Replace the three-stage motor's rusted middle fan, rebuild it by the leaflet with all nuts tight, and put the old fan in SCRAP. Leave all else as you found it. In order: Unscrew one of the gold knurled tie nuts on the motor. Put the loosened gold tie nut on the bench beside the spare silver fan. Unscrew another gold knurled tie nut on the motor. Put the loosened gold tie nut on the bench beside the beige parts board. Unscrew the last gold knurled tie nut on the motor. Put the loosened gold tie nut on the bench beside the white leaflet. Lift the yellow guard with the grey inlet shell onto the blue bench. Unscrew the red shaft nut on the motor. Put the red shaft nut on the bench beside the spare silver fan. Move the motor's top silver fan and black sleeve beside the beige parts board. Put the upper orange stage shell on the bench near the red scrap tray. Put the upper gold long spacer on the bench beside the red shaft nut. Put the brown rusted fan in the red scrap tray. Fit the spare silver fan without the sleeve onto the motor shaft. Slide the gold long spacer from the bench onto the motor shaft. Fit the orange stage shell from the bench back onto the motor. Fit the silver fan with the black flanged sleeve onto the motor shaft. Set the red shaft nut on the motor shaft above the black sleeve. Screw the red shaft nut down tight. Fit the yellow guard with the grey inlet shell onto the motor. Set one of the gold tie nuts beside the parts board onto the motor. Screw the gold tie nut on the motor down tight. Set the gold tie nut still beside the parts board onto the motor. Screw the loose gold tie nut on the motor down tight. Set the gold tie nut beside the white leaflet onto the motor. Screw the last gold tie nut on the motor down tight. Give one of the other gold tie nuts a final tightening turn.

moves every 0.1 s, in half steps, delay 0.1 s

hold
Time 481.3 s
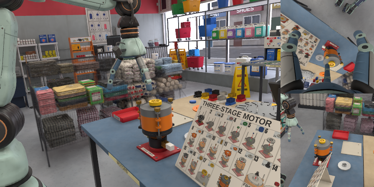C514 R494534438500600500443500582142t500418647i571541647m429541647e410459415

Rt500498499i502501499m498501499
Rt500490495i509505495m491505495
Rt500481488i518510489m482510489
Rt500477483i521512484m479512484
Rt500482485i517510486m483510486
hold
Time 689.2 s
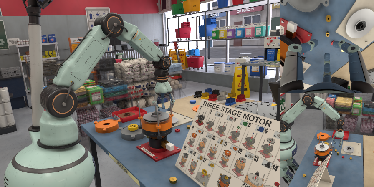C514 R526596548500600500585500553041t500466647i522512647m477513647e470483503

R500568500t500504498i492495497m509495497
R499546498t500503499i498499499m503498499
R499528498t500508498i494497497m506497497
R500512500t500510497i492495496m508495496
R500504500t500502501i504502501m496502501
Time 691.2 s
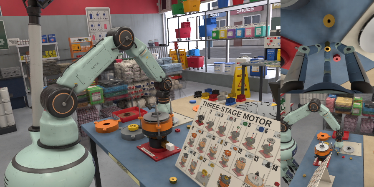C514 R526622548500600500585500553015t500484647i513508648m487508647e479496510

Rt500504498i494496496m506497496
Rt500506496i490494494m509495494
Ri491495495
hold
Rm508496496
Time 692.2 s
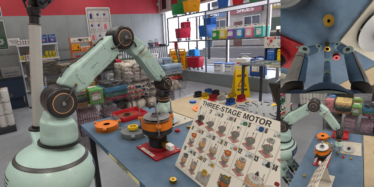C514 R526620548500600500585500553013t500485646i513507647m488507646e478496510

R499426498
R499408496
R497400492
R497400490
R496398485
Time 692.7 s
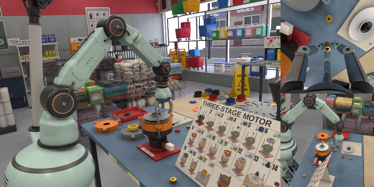C514 R525595546500600500585499553013t500485646i513507647m488507646e469482502

R494404479
R492404473
R490406467
R487410457
R483420442
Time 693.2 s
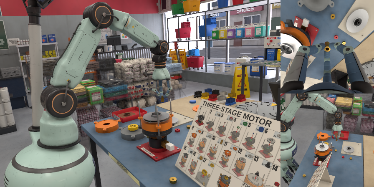C514 R524571539500600500585499553013t500485646i513507647m488507646e460473494

R481432432
R476448420
R474468414
R475484408
R474496409
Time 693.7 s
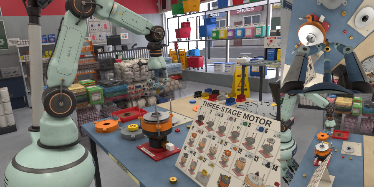C514 R518557518500600501585499553013t500485646i513507647m488507646e446463481

R478504421
R483510438
R489514463
R497514482i491496495m507495497
R498510494
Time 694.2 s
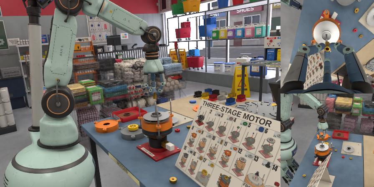C514 R513558502500600501585500553013t500485646i513507647m488507646e438460475

hold
R500500500
Rm509496496
hold
R500508500
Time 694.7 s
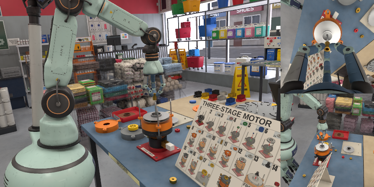C514 R513559501500600500585500553013t500485646i512507646m487506647e438460475

R500516500
R501520502
R500524500
R500532500
R500542500
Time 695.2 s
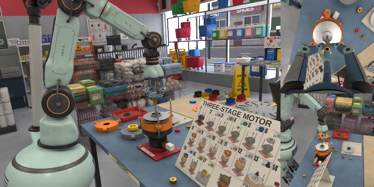C514 R513565501500600500585500553013t500485646i512507646m487506647e440460476

R500552500i493495496m509496495
R500558500
R500548500
R499536498
R500524500
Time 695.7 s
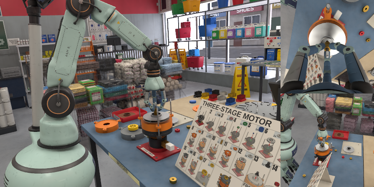C514 R513578501500600500585500553013t500485646i512507646m488507646e447463478

R500516500t500504498i494496497m506497497
R500508500t500501499i498499499m502499499
Rt500499500i501501500m499500500
Rt500497500i503502500m497502500
Rt500495500i504503500m496503500
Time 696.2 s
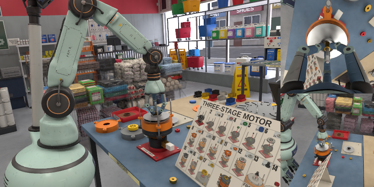C514 R513581501500600500585500553015t500484646i514507647m487507647e449463479

Rt500494500i506504500m494504500
Rt500496500i504503500
Rt500497501m497502500
hold
hold
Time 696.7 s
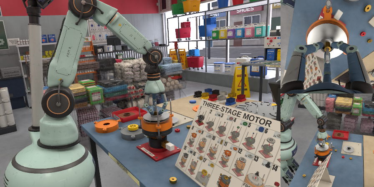C514 R513581501500600500585500553027t500479646i518511646m482511646e449463479

Rt500498501
R500500500i502501501m498501501
R500488500t500497501
R500472500
R500452500t500499500i500500499
R500436500t500501500m500500499
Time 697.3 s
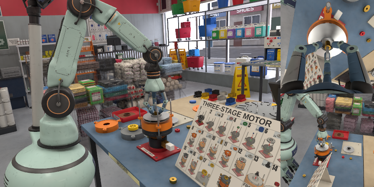C514 R513578501500600500585500553031t500476647i520511647m480511647e447463478

R498434501
R494444505t500495500i505503501m495503500
R480460523t500483499i516509500m485509500
R462478542t500472499i525515500m475514500
R443490561t500465500i532518500m469518500
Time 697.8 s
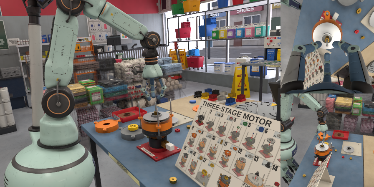C514 R510562504500600500585500553049t500466647i528516647m472516647e437459475

R432498572t500462500i534520500m466520500
R429502575t500465498i535520496m465520496
R427506576t500474495i525514494m475515494
R428508577i514508495m486508495
R427510579t500493497
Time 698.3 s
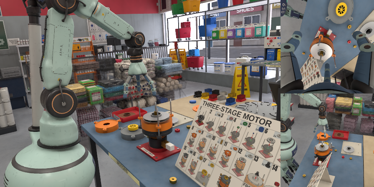C514 R493562522501600500585500553142t500417645i572542645m428542645e432458475

R427512579
R427516576
R427520579
R428524577
R430528576
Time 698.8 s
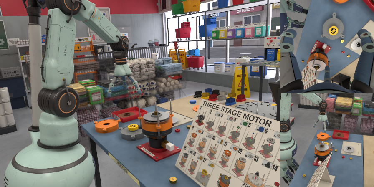C514 R471566545501600500585499553142t500410642i577544642m423544643e433459481

R430532573
R432538572
R433546571
R437556569501500502500
R443562564
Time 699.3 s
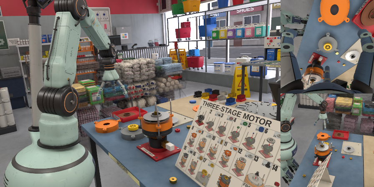C514 R454575563501600500585500553142t500410642i577544642m423544643e435463493

R447572559
R452582552
R463590541
R473594531
R483586518
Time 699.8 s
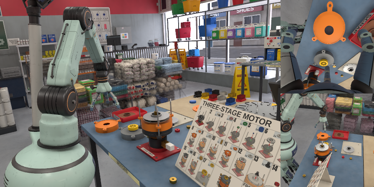C514 R439598578500600500585500553142t500410642i577544642m423544643e435475518

R492570509
R498548504
R500528500
R500514500
R500504500
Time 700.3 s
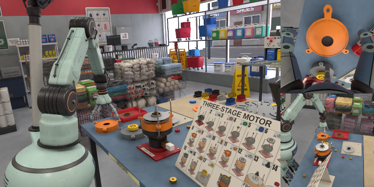C514 R437612580500600500585500553142t500410642i577544642m423544643e435481525

hold
hold
hold
R500512500
R500526500500502500500
R501538502
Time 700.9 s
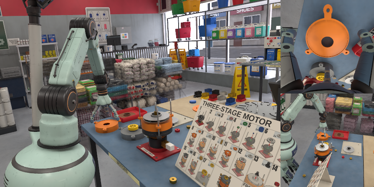C514 R437614580500600500585500553142t500410642i577544642m423544643e436483527

R501542502t500508504i496498503m504498503
R500536500
R500524500i496498503m505497503
R500512500t500502501i495497502m505497502
R500502500500502500500i494497502m505497502
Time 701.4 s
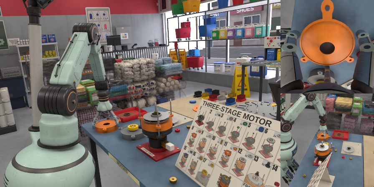C514 R437623580500600500585500553142t500418646i574543645m427542645e437488532

Ri495497501
R498500501500500500500t500502500i495497500m505497500
Rt500504500i500499500
R500500500i501500500m499500500
Rt500506502i492496503m506497503
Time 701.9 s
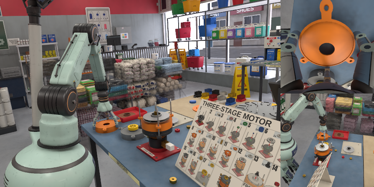C514 R437623580500600500585500552142t500419646i568539646m432539646e437488532

Rt500510504i482490505m514492505
R500496500t500514504i476487505m521488505
R500486500
R500468500
R503438498i479489504m520490504
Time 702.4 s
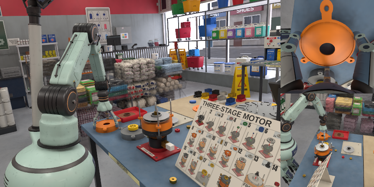C514 R437622580500600500585500552139t500422647i567538647m433538647e437487531

R505412494
R512400486
R519394478
R528398471m520491504
R535402463
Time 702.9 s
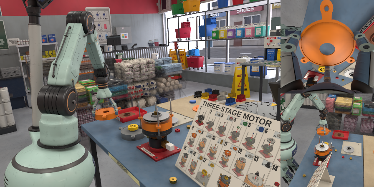C514 R440599578500600500585500552139t500422647i567538647m433538647e435474516

R545410453
R551418445
R555428440
R561436435
R567446429
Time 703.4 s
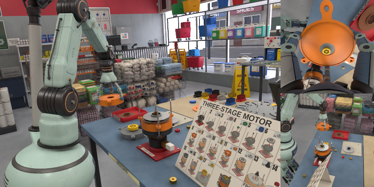C514 R452575565500600501585500552139t500422647i567539647m433539647e435463494

R570452427m521492504
R573460424
R573468424
R574472423
R574478423
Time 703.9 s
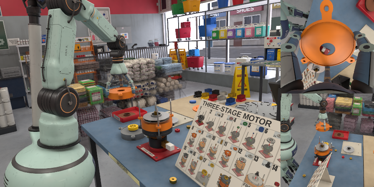C514 R473562542499600501585500552139t500422647i567539647m433539647e431458476

R576482422499498498500i478490504
R576486422
R578488420
R581492418
R579496419
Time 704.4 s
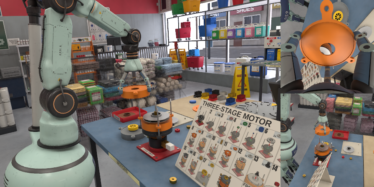C514 R492557523499600501585500553139t500422647i567539647m433539647e430458473

R574498423
R566504432
R556508442t501512503i477490504
R536514462
R518516481
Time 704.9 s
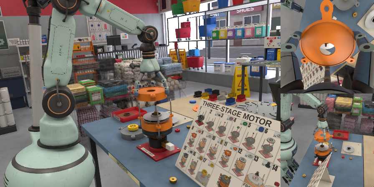C514 R510558503499600500585500553139t500422647i567539647m433539647e436459475

R508512494
hold
hold
hold
R499510498500502500500
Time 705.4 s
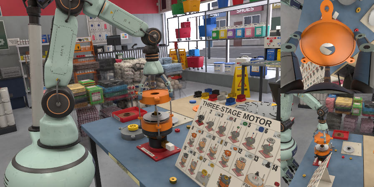C514 R513560501500600500585500553139t500422647i567539647m433539647e439460475

R499524498500504500500
R500532500
R498534501
R500530500
R500526500t501511503i476490504m521492504
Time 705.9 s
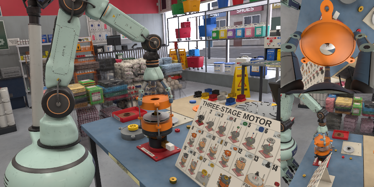C514 R513568501500600500586500551139t500423647i567539647m433539647e442461477

R499526498
R500528500
R500538500
R500544500
R500540500
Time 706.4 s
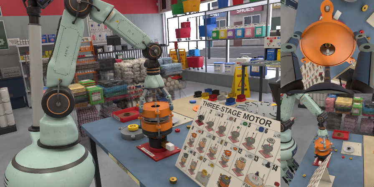C514 R513578501500600500586500551139t500423647i567539647m433540647e447463478

R500532500
R499522498
R499516498t501508502i482492504m516494504
R500508500t500502501i494497502m505498502
Rt500499500i501500500m499500500
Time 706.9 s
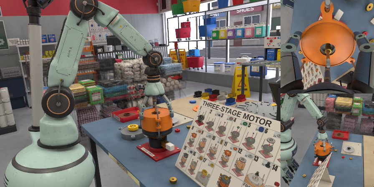C514 R513583501500600500586500551140t500423647i567540646m433540647e450464479

Rt500497500i503501500m497501500
Rt500495499i504502500m496502499
Rt500490495i509505496m492504496
Rt500492496i507504497
Rt500495497i504502497m496502497
hold
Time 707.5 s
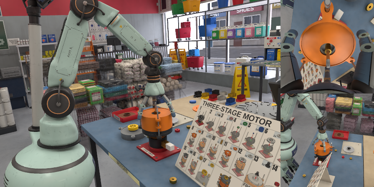C514 R513583501500600500586500551142t500411643i576544643m424544643e450464479

hold
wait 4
R500486500
R500468500
R500448500
R497434500
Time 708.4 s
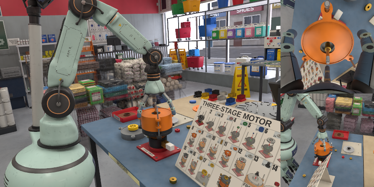C514 R513580501500600500586500551142t500411643i576544643m424544643e448463479

R500428500
R501436504t500507504i497498503m502498503
R505452524i491495504m508495504
R514470547m509495504
R522488574t500503501i496497502m505498502
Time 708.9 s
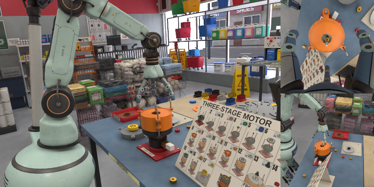C514 R513562504500600500586500551142t500417646i571542646m428542645e441461477

R526498596i498498501m503499501
R529504607t500502500i499499500m501499500
R529508607t500503500
R529514607t500501501i496498501m504498501
R529518607t500506502i490495503m510494503
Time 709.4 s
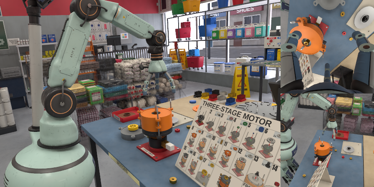C514 R520562531500600499586501551140t500421647i567539647m432539647e454468489

R529522607503498500500t500501500i501500500m499500500
R528528602m497502499
R528538599t500498498
R529544597t500499499
R526554593
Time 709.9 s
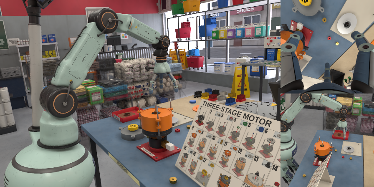C514 R527569557499600499585501552138t500423647i567538647m433539647e465479503

R523564586502498499500
R522576574
R520586565
R516594551
R512600539
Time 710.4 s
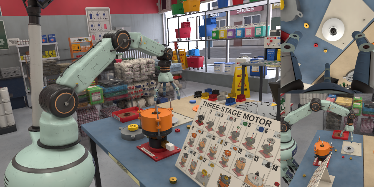C514 R533587579499600499585501553140t500422647i568538647m433539647e475501519

R508592524
R504576512
R502552503
R500532500
R500514500
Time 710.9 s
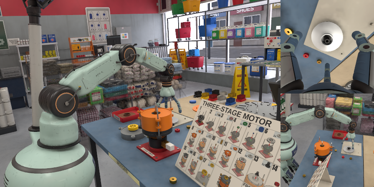C514 R534610586499600500585501553140t500422647i568538647m433539647e479516526

hold
hold
hold
hold
R500510500
R499520498
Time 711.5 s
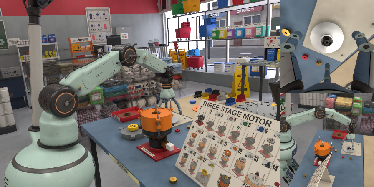C514 R534611586500600500585500553140t500422647i568538647m433539647e480517526

R500536497
R502546499
R500546500
R500538500t500506500i496498500m504497500
R500526500
